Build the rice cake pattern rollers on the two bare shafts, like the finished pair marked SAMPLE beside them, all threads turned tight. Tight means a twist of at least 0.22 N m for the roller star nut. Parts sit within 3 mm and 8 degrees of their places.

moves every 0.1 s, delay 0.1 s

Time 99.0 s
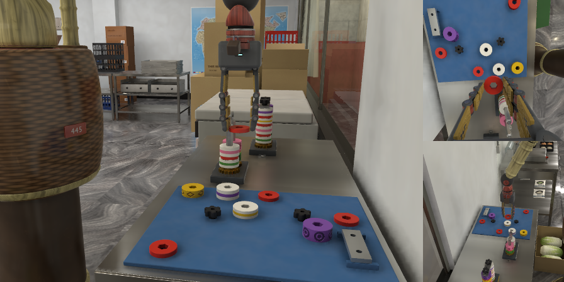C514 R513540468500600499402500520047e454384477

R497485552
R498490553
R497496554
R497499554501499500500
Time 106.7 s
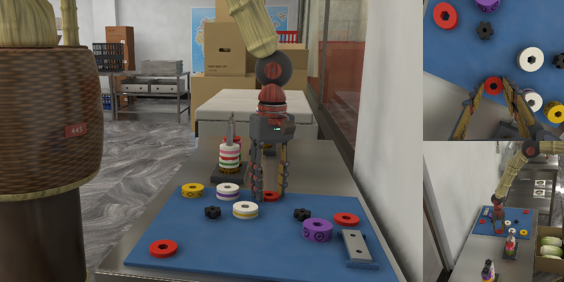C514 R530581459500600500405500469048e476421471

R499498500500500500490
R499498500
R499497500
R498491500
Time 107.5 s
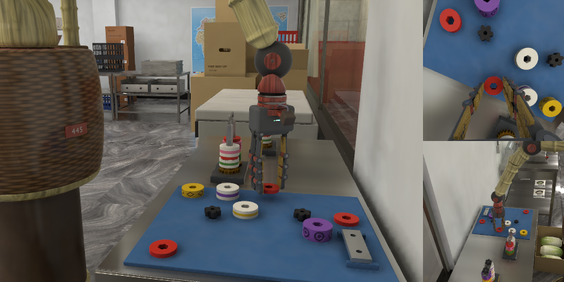C514 R530574460501600500405500470047e474415472

R485454524500510501500
R483455529500512500500
R483456530501513501500
R482458531501513501500
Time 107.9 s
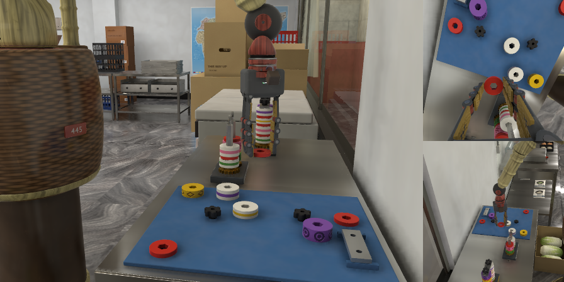C514 R525554469501600499401501483047e465397479

R481461532501513501500
R478469537501513501500
R476478541501513501500
R477489540501512501500
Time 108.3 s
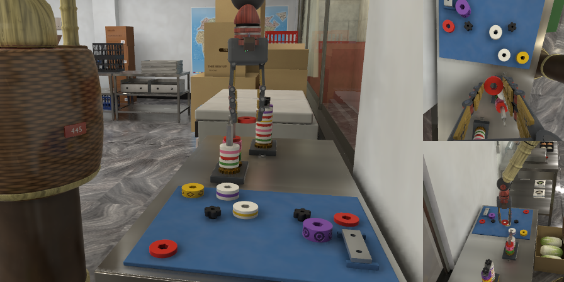C514 R517538484501600500400501503047e455383488

R481496534501509501500
R486500523501506501500
R492500512501504500500
R497499504
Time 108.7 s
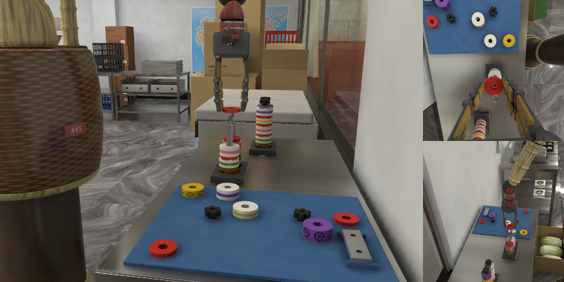C514 R509536499500600500401500517047e451379496

hold
R498498500
hold
hold
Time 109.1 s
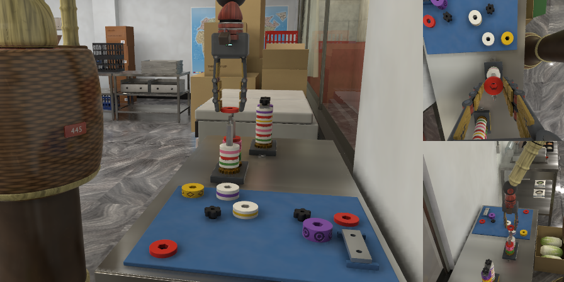C514 R509536500500600500402500519047e450379496

hold
hold
R498498499
hold
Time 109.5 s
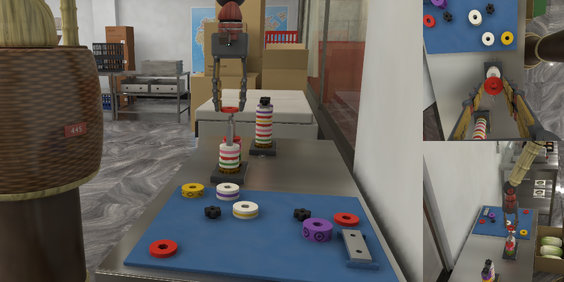C514 R509536500500600500402500519047e450379496

hold
hold
R498503500
R498509499499499500500
R499516499
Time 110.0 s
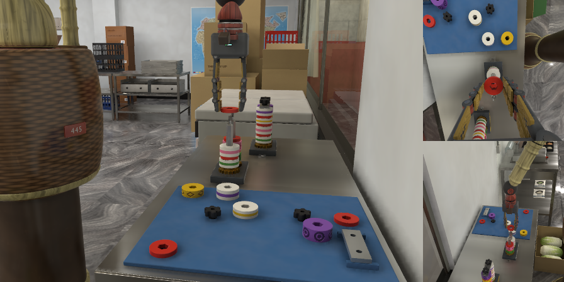C514 R509537500500600500402500519047e450379496

R499519500
R498517500
R498512499
R498514499
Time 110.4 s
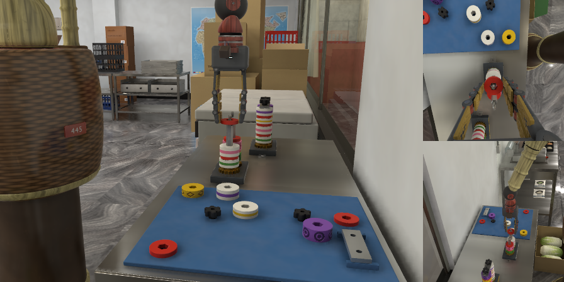C514 R509545500500600499402500518047e455384497

R498520500
R498524500
R498524500
R498518500
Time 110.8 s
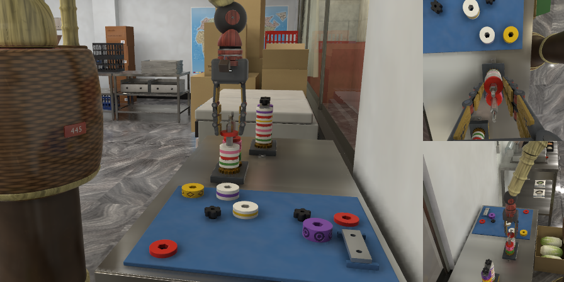C514 R509554499500600499402500518047e459391497

R498510500
hold
R498499499
hold
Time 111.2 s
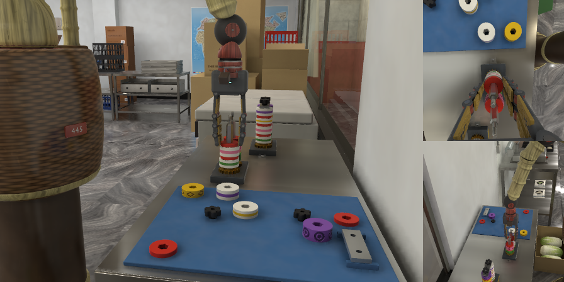C514 R509559500500600499402500518047e462395497

hold
R499499500500500500513
hold
hold
hold
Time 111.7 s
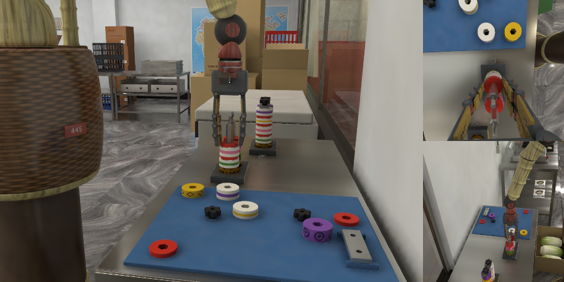C514 R509559500500600499402500518048e462395497

hold
hold
R498497499
R498491499
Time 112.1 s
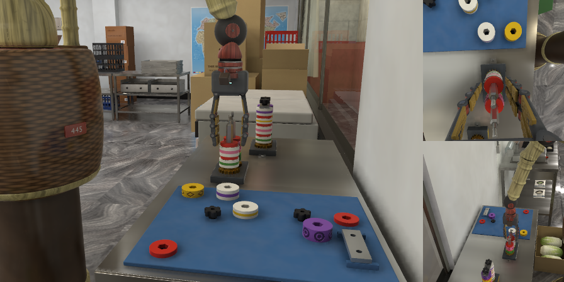C514 R509560500500600499402500518060e462395497

R498482500
R499467500
R497456499
R493451493
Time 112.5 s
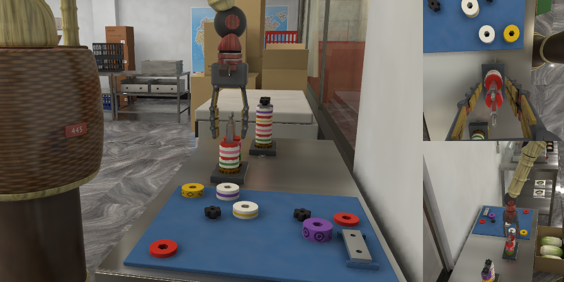C514 R509552500500600500402500518060e459390497

R488456484500500500507
R481478472
R474504463
R472524462
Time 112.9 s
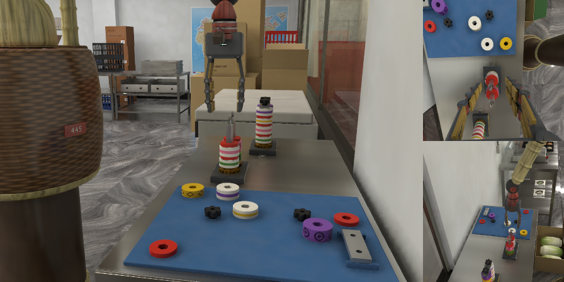C514 R502537491501600500402501518060e448377490

R476532464
R476537467
R477537470
R479537473
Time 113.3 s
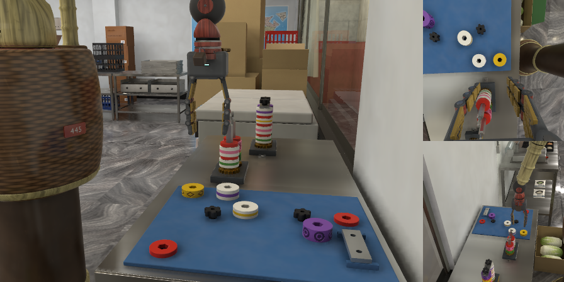C514 R494549478500600500402500518067e451383483

R481536476
R486533482
R491529489
R495520495
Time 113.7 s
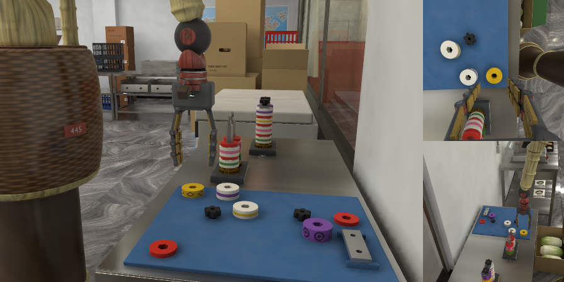C514 R486565468500600500402500518067e457395474

R496511498
R498503499
hold
hold
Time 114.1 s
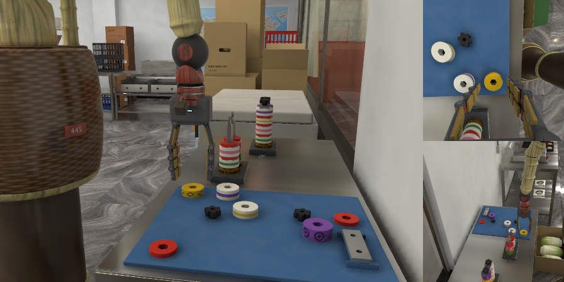C514 R485572466500600500402500518067e459400473

R499499499
hold
R499502500
R499507500
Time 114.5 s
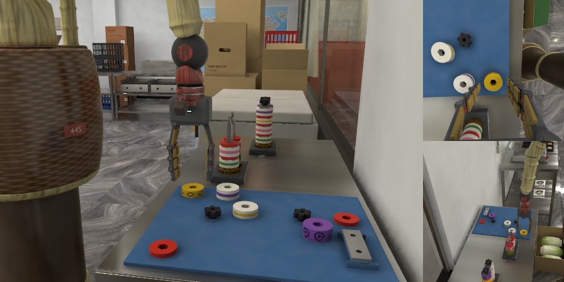C514 R485572466500600500402500518067e460401473

R498513500
R499515500
R498512500
R498506500
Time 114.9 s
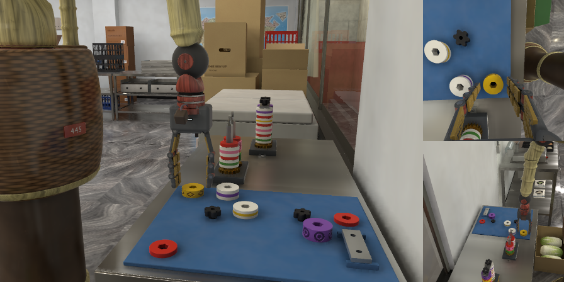C514 R485577466500600500402500518067e462405472

hold
R499499500
R499498499500500500460
R499499499500500500460
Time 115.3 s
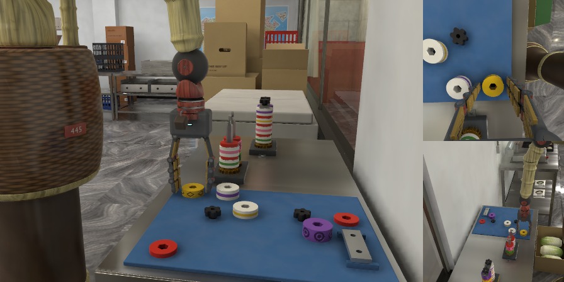C514 R485579466500600500402500518067e463407472

R499499500500500500460
hold
hold
R498498499500500500460
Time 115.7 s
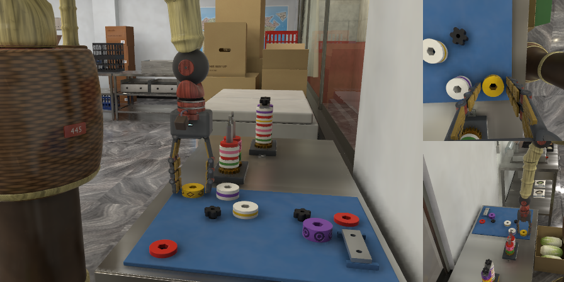C514 R485580466500600500402500518061e463407472

R498498499500500500460
R499498500500500500490
R499498500500500500490
R499498500500500500490
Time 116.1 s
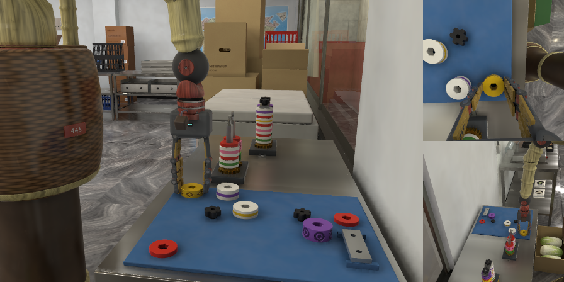C514 R485579466500600500402500518052e463407472

R498497500
R498491500
R499483500
R500470502
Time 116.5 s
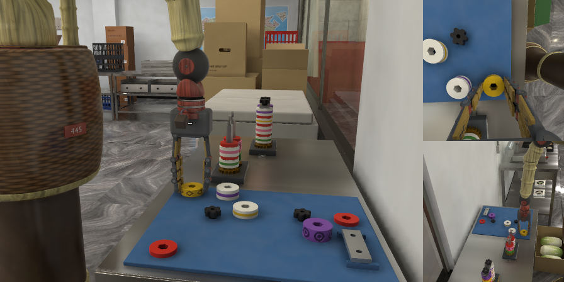C514 R485578466500600500402500518052e462406472

R502458506
R506453514
R510453521
R512454525501500500500
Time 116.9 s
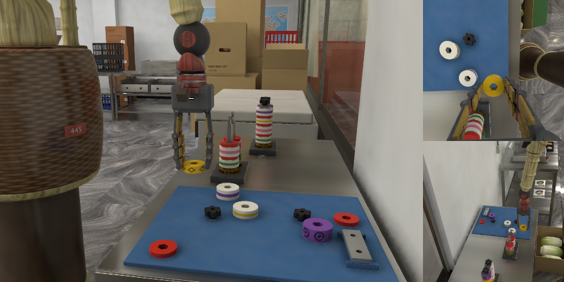C514 R486563469500600499402500518052e456393477

R514454526
R515456528
R516460531
R519468537
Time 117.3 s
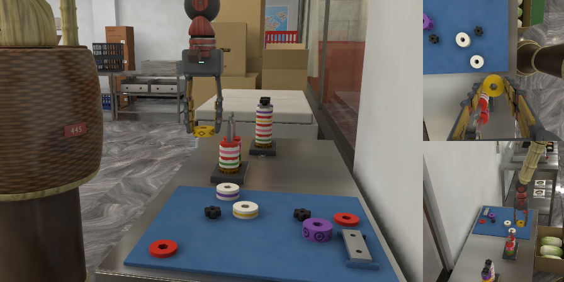C514 R494541482500600499402501518052e446377488

R521477542
R523488545
R524497545
R521501540
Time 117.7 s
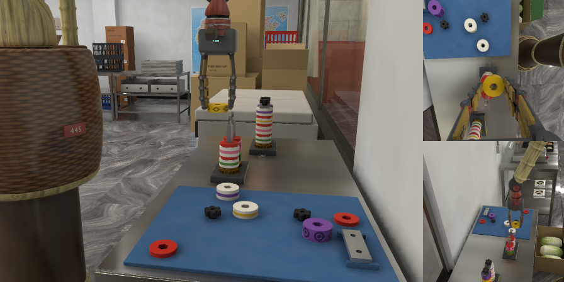C514 R504534500500600499402500518052e448377498

R517500533
R510499522
R504499512
hold
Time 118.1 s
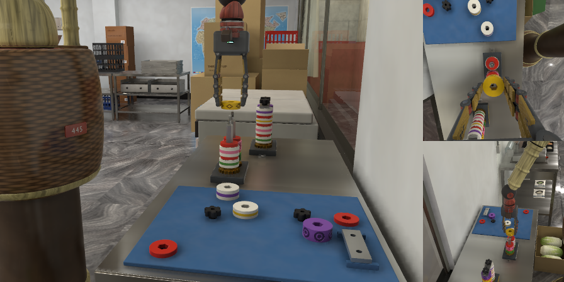C514 R511535512500600499402500518052e450379503

R499499500500501500500
R499499500
R499498500500500500500
R499498500
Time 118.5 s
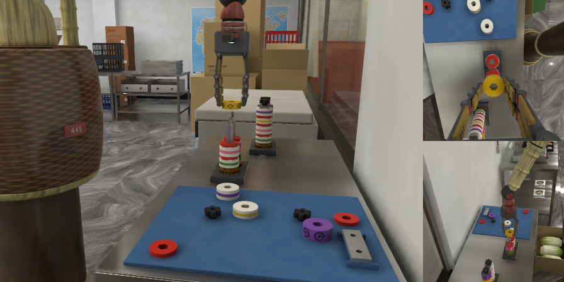C514 R511535513500600500402500519052e451379504

hold
R498499500
R499505500
R499512500
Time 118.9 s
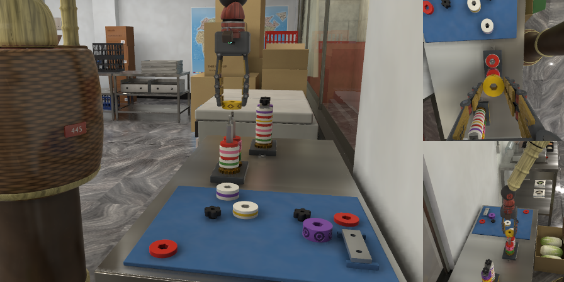C514 R511535514500600500402500519052e451379504

R499517499
R499519499
R498518499
R498516500
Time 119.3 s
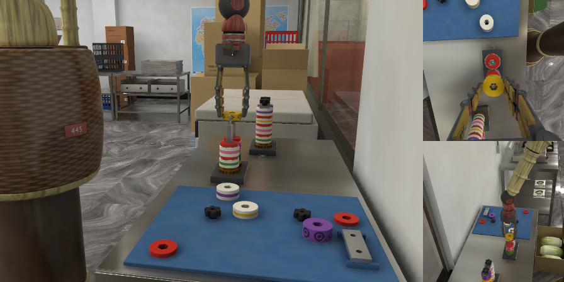C514 R512544513499600500402499519052e455384504

R498520500
R498525500
R498521500
R498513500
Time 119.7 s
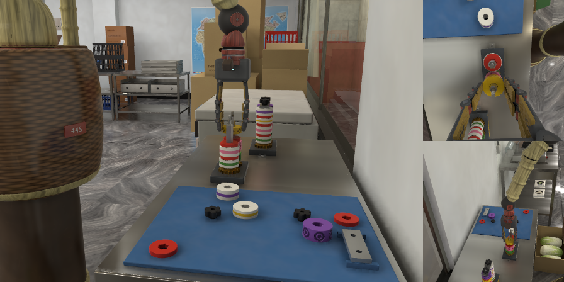C514 R512554513500600500402500519052e460391505

R498504500
hold
hold
R498499500500500500513
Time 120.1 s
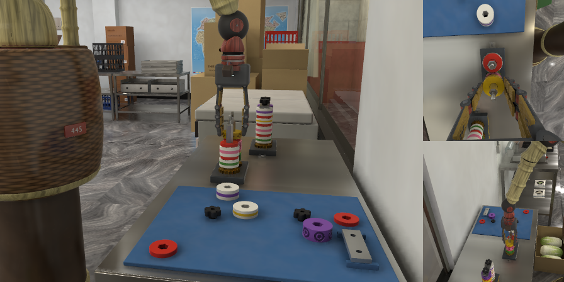C514 R512556513500600500402500518052e461394506

hold
hold
hold
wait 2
R499498499
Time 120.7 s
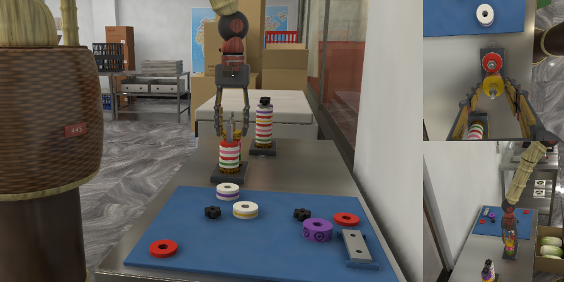C514 R511556514500600500402500518059e461394506

hold
R499494499
R498487500
R498475499
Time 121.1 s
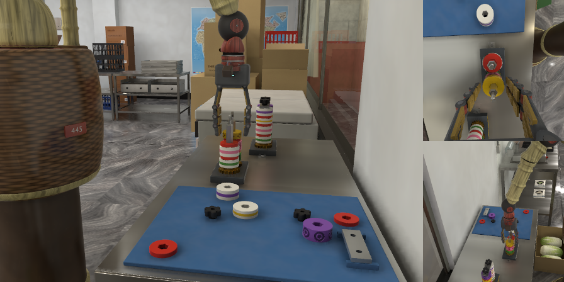C514 R512556513500600500402500519065e461394505

R498461498
R499456488
R499461473500501500500
R501474459
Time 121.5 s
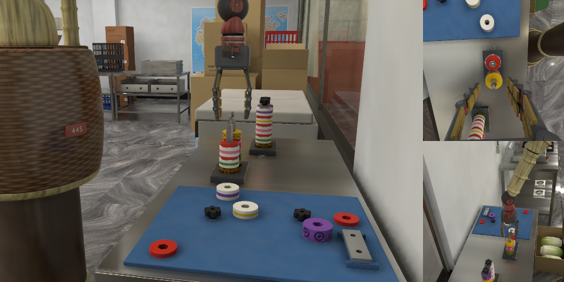C514 R511540510500600500402501519065e452381501

R502490450500502501500
R502503447500503501497
R502511448500503500500
R501515450499502500500
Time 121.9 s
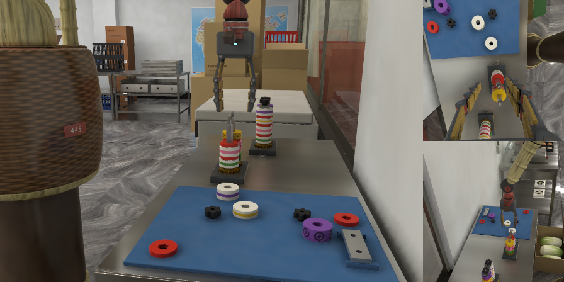C514 R513537489500600501402500522065e453381488

R500519451499502500500
R500523452499502499500
R500526452499503499500
R501527453
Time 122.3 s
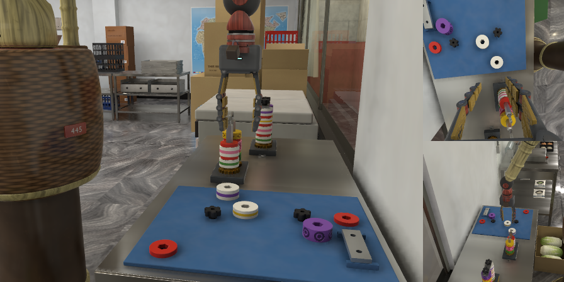C514 R513545470500600501403500525062e457386479

R501527453499502500500
R501527455499503499500
R501528458499503499500
R500528466
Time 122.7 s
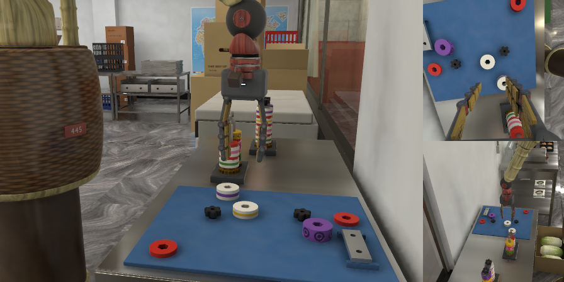C514 R514559448500600501404499529062e463400463

R500527476
R499522486
R499515494
R499508499
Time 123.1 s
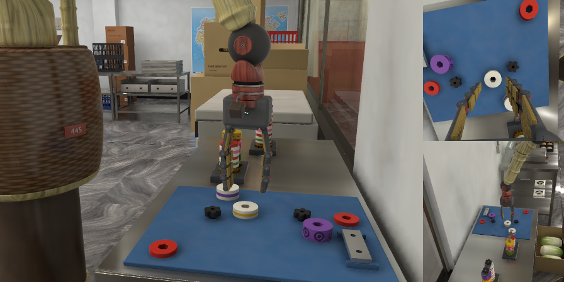C514 R514570438500600501405499530062e466409458

hold
hold
hold
R499503499
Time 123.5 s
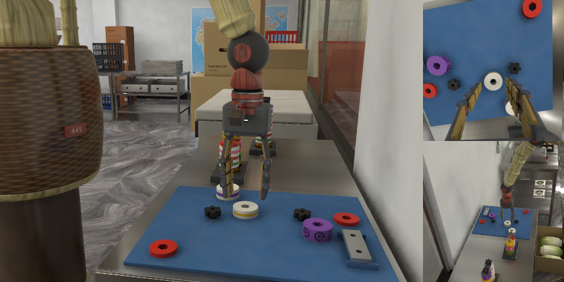C514 R514572438500600500405500530062e466410458

R499508499500501500500
R499513500
R499515500
R498512500
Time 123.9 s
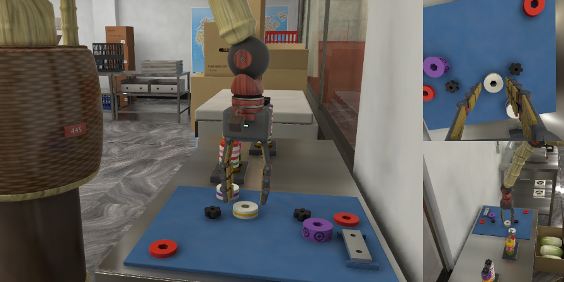C514 R514576438500600500405499531062e468415457

R498506500
R498502500
hold
hold
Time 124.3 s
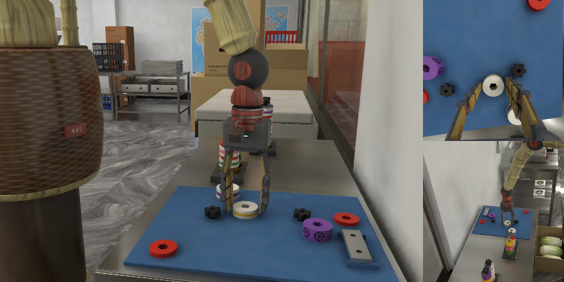C514 R514580438500600500405500531062e469416457

R499498500500500500460
R499498500500500500460
R499498500500500500460
hold
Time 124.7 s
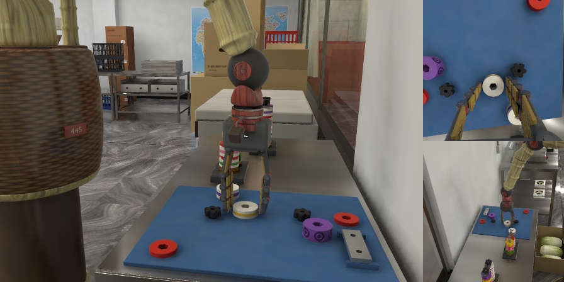C514 R514580438500600500405500531061e469416457

R498498500500500499460
R498498500500500499460
R498498500500500500490
R499498500500500500490
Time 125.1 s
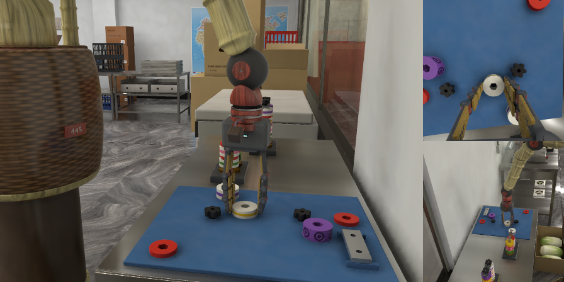C514 R514580438500600500405500531053e468416457

R499497500500500500490
R499491499
R498483500
R497469505
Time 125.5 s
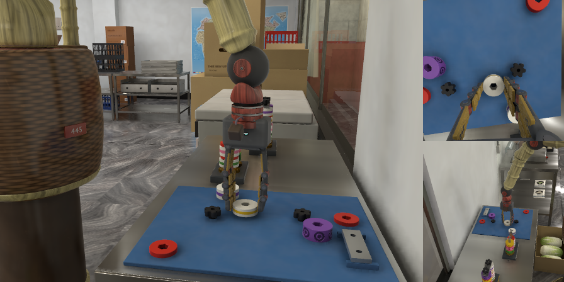C514 R514576438500600500405500531052e467413457

R497458512
R497456524500499500500
R495461535500497501500
R494464541500497501500
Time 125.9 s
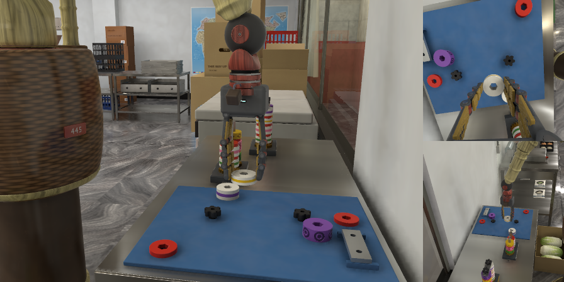C514 R513561446501600500404501530052e463402462

R495465541501497500500
R495465541501497500500
R494465541501497501500
R494467543501497501500
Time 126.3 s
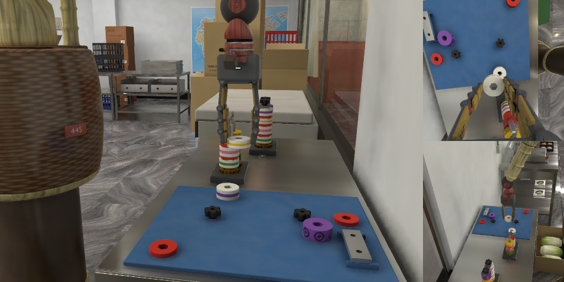C514 R512544466500600499403501525052e456386478

R494470545501497500500
R494476548501497500500
R494484550
R495492546501498501500
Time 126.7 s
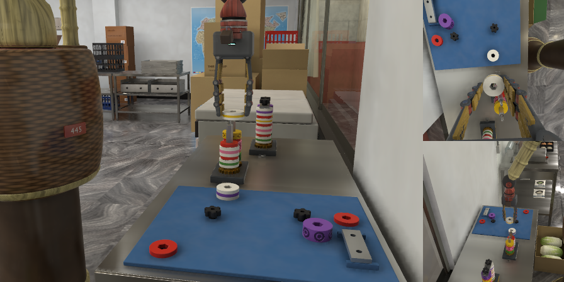C514 R510535484500600499402501521052e451379487

R496497538501498500500
R496500526501498500500
R496501514
R498500505
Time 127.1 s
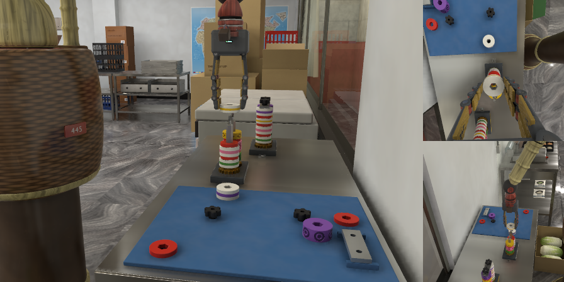C514 R509535499500600499402500519052e449378496

hold
hold
R498498500
R498499500
R499504500
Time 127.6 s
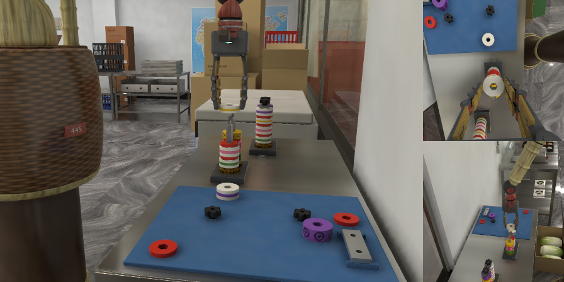C514 R509535500500600500402500519052e449378496

R499511500
R499517500
R499519500
R498518500
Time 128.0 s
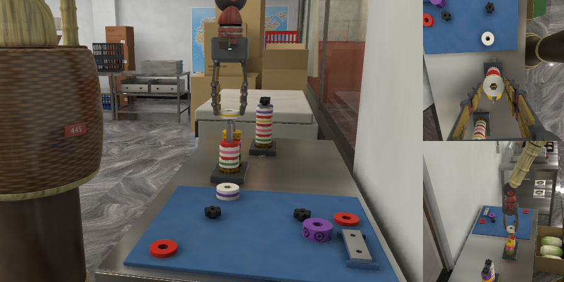C514 R509540500500600500402500519052e452381496

R498516500
R498520500
R499525500
R499521500
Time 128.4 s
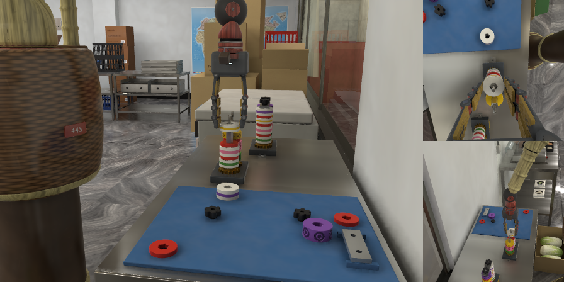C514 R509550500500600500402500519052e459390497

R499512500
R498504500
hold
hold
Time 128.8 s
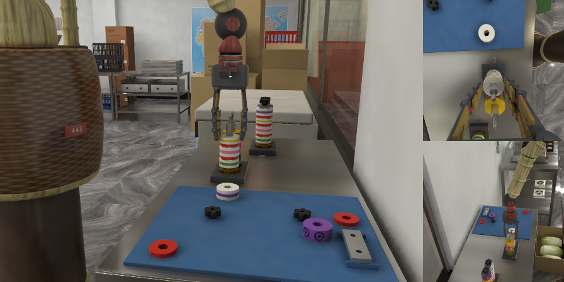C514 R509556500500600500402500519052e461392497

R498499500500500500513
hold
hold
hold
hold
